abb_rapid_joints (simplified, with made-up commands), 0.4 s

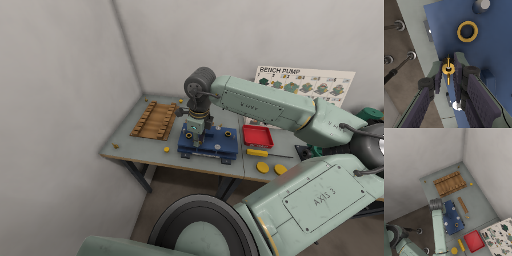R joints 63 104 -70 133 -66 94 -3, 543 42 103, 0 0 -100, 97 -23 0, 15. Torso joints 591. Base. Camera 234 13 519, 66 11 -74, 16 -99 0
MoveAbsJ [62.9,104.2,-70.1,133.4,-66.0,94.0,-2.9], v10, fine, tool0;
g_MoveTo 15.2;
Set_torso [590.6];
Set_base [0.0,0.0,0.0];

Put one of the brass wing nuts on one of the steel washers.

MoveAbsJ [64.4,109.3,-72.2,133.3,-64.0,89.0,43.5], v60, fine, tool0;
g_MoveTo 7.6;
Set_base [0.1,0.1,0.0];
